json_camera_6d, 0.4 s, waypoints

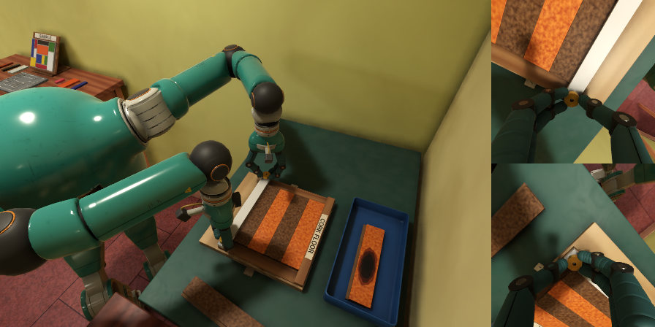R -49 169 629, 4 74 67, -34 -62 70, 14, tips 0 -16 145, 12 14 146, -12 15 146. L 57 26 778, 3 74 67, -100 1 4, 14, tips 0 16 145, 12 -15 146, -12 -15 146. Base. Camera 585, -5 -74 -68
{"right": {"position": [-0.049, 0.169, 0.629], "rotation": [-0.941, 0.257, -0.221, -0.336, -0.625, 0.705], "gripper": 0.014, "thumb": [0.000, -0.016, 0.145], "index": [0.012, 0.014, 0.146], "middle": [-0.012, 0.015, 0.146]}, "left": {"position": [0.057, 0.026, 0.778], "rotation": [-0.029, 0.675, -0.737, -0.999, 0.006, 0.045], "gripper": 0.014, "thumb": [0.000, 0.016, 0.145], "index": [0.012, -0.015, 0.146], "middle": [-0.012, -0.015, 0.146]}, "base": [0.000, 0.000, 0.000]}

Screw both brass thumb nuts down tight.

{"right": {"position": [-0.050, 0.169, 0.629], "rotation": [-0.818, -0.361, 0.448, 0.574, -0.567, 0.591], "gripper": 0.000, "thumb": [0.000, -0.008, 0.142], "index": [0.012, 0.009, 0.144], "middle": [-0.012, 0.009, 0.144]}, "left": {"position": [0.058, 0.025, 0.778], "rotation": [-0.832, 0.396, -0.389, -0.554, -0.552, 0.623], "gripper": 0.001, "thumb": [0.000, 0.007, 0.142], "index": [0.012, -0.010, 0.144], "middle": [-0.012, -0.010, 0.144]}, "base": [0.000, 0.000, 0.000]}
